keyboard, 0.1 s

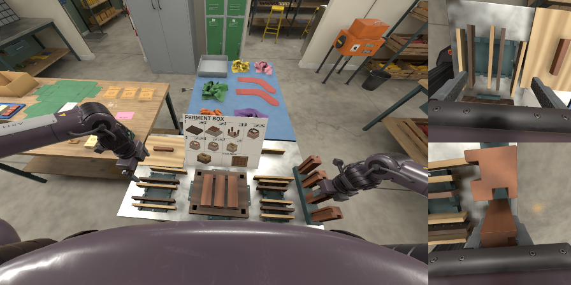R 465 641 166, 0 100 -1, 100 0 -7, 40. L -308 559 263, 0 100 0, 7 0 100, 110. Base. Head 0 55. Camera 766, 0 82 57, 100 0 0

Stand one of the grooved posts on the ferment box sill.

R> d1 r7 x10
